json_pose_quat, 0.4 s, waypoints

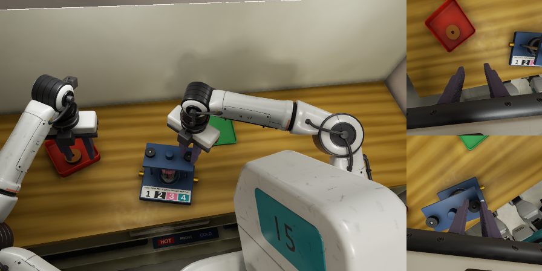R 463 54 174, 0 0 -100, -72 -69 0, 25. L 495 345 198, 0 0 -100, -8 -100 0, 45. Camera 43 187 990, 50 -19 -85, -19 -98 11
{"right": {"position": [0.463, 0.054, 0.174], "rotation": [0.000, 0.919, -0.394, -0.001], "gripper": 0.025}, "left": {"position": [0.495, 0.345, 0.198], "rotation": [0.000, -0.999, 0.038, -0.001], "gripper": 0.045}}

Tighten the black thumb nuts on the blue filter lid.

{"right": {"rotation": [0.004, 0.663, -0.749, 0.000], "gripper": 0.035}, "left": {"position": [0.495, 0.346, 0.198]}}
